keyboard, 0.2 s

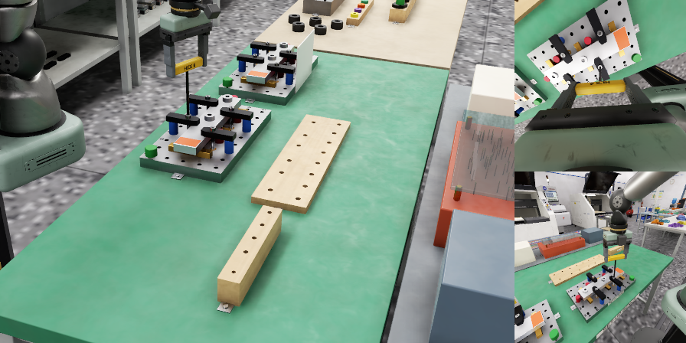R -141 529 1380, -1 100 1, -65 0 -76, 86. Base. Camera 1547, 1 50 87, 100 -3 0

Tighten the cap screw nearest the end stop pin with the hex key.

> d1 r14 w1 q1 x10
